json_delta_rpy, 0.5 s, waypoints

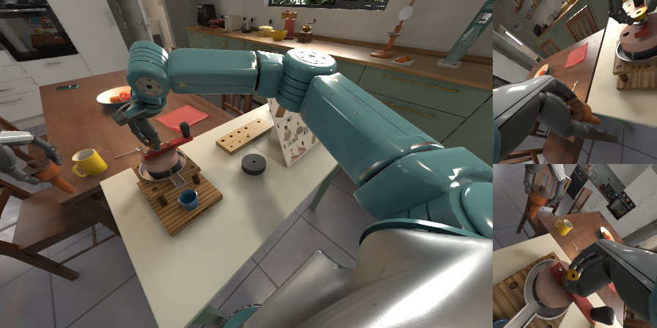R 612 -47 206, 0 -1 -100, 93 37 0, 23, tips 16 28 124, 21 65 125, 4 67 125. L 681 197 193, 0 0 -100, -82 57 0, 46, tips 16 -14 124, 21 -74 125, 4 -75 125. Base. Camera 163 -47 493, 57 -41 -71, -59 -81 0

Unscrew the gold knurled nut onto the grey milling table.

{"right": {"position": {"x": 0.3, "y": -1.3, "z": 1.0}, "rotation": {"roll": 0.5, "pitch": -0.5, "yaw": 14.2}, "grip": 0.09, "thumb": {"thumb_x": -0.3, "thumb_y": 7.6, "thumb_z": -1.9}, "index": {"index_x": 0.0, "index_y": -5.2, "index_z": -1.0}, "middle": {"middle_x": 0.4, "middle_y": -2.5, "middle_z": -1.0}}, "left": {"position": {"x": 0.0, "y": -0.2, "z": 0.4}, "grip": 0.32, "thumb": {"thumb_x": 1.5, "thumb_y": -28.0, "thumb_z": -6.0}, "index": {"index_x": -1.3, "index_y": 16.9, "index_z": -3.9}, "middle": {"middle_x": 0.4, "middle_y": 10.2, "middle_z": -2.6}}}
